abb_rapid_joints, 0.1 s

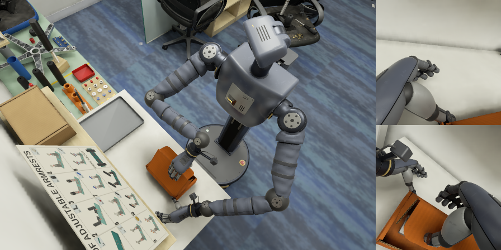R joints 64 16 -84 112 25 -98 88, 478 27 923, 7 0 -100, 100 0 7, 64, tips 15 7 125, 21 86 125, 4 87 125, -13 87 122, -27 89 109. L joints 54 35 -90 73 130 3 -1, 627 72 797, 10 -78 -61, -99 -8 -7, 88, tips 15 4 125, 21 -99 126, 4 -99 125, -13 -100 122, -28 -99 105. Torso joints 718. Base. Camera 722 204 2015, -36 -28 -89, -71 70 7
T_ROB_R: MoveAbsJ [63.9,16.1,-84.4,112.3,24.7,-97.8,87.9], vmax, fine, tool0;
T_ROB_R: g_MoveTo 64.5;
T_ROB_R: Set_thumb [14.7,7.0,124.7];
T_ROB_R: Set_index [21.4,86.3,125.4];
T_ROB_R: Set_middle [3.9,86.6,125.4];
T_ROB_R: Set_ring [-12.8,87.2,121.8];
T_ROB_R: Set_little [-27.2,89.4,108.8];
T_ROB_L: MoveAbsJ [53.8,35.4,-90.4,73.0,130.0,3.4,-0.7], vmax, fine, tool0;
T_ROB_L: g_MoveTo 87.6;
T_ROB_L: Set_thumb [14.8,3.7,124.9];
T_ROB_L: Set_index [21.2,-98.7,125.9];
T_ROB_L: Set_middle [3.7,-99.2,125.4];
T_ROB_L: Set_ring [-12.8,-100.0,121.8];
T_ROB_L: Set_little [-27.5,-99.5,104.9];
Set_torso [718.5];
Set_base [0.0,0.0,0.0];

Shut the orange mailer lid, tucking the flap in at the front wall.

T_ROB_R: MoveAbsJ [62.1,16.1,-87.5,113.2,19.3,-97.7,90.1], vmax, fine, tool0;
T_ROB_R: g_MoveTo 41.5;
T_ROB_R: Set_thumb [15.7,28.0,122.7];
T_ROB_R: Set_index [20.4,74.3,124.4];
T_ROB_R: Set_middle [3.9,80.7,124.4];
T_ROB_R: Set_ring [-12.8,83.5,121.8];
T_ROB_R: Set_little [-27.2,85.0,109.5];
T_ROB_L: MoveAbsJ [53.7,35.4,-90.4,73.1,129.9,3.6,-0.7], vmax, fine, tool0;
T_ROB_L: g_MoveTo 90.8;
T_ROB_L: Set_thumb [14.7,6.2,124.6];
T_ROB_L: Set_index [21.2,-99.0,125.0];
T_ROB_L: Set_middle [3.8,-98.8,125.4];
T_ROB_L: Set_ring [-12.7,-100.2,121.8];
T_ROB_L: Set_little [-27.5,-99.5,105.1];
